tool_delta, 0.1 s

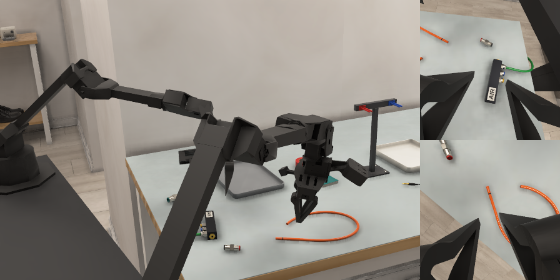R 164 552 1001, -15 99 5, 24 -2 97, 30. L -21 540 1107, 5 80 -60, -100 2 -7, 48. Camera 1423, -2 35 94, 100 6 0

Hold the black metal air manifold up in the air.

R499501502500500500500 L500498501500500500500
